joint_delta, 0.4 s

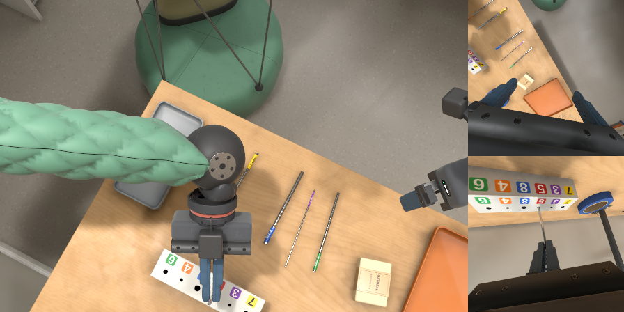R joints 128 41 -126 125 -133 80 -70, 786 -206 135, 81 -29 -50, 34 94 0, 4. L joints 118 38 -96 97 -67 98 -120, 758 137 255, 0 0 -100, 0 100 0, 110. Torso joints 476. Camera 767 -168 881, -22 8 -97, 32 95 0

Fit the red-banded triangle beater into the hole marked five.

R490499497502490502508496
